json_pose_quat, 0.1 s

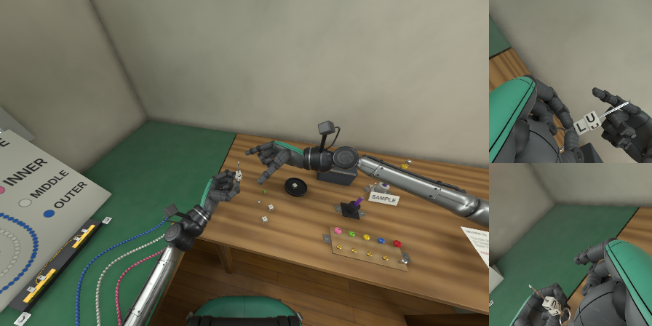R 463 -28 945, -27 87 -41, 96 27 -6, 72, tips 15 -12 123, 15 106 124, 6 44 74, -10 40 66, -21 39 60. L 452 12 892, 26 -95 19, -97 -26 1, 0, tips 18 -37 106, 19 -56 108, 7 -44 67, -10 -42 60, -22 -41 54. Base. Head 0 38. Camera 147 0 1281, 69 0 -72, 0 -100 0
{"right": {"position": [0.463, -0.028, 0.945], "rotation": [0.447, -0.522, -0.658, -0.308], "gripper": 0.072, "thumb": [0.015, -0.012, 0.123], "index": [0.015, 0.106, 0.124], "middle": [0.006, 0.044, 0.074], "ring": [-0.010, 0.040, 0.066], "little": [-0.021, 0.039, 0.060]}, "left": {"position": [0.452, 0.012, 0.892], "rotation": [0.471, 0.506, -0.385, 0.611], "gripper": 0.000, "thumb": [0.018, -0.037, 0.106], "index": [0.019, -0.056, 0.108], "middle": [0.007, -0.044, 0.067], "ring": [-0.010, -0.042, 0.060], "little": [-0.022, -0.041, 0.054]}, "base": [0.000, 0.000, 0.000], "head": [0.001, 0.663]}

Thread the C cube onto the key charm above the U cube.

{"right": {"position": [0.458, -0.030, 0.937], "rotation": [0.435, -0.528, -0.665, -0.299], "gripper": 0.062, "thumb": [0.015, -0.003, 0.125], "index": [0.015, 0.098, 0.126], "middle": [0.006, 0.043, 0.074]}, "left": {"thumb": [0.018, -0.040, 0.104], "index": [0.019, -0.053, 0.107], "middle": [0.007, -0.044, 0.066]}}
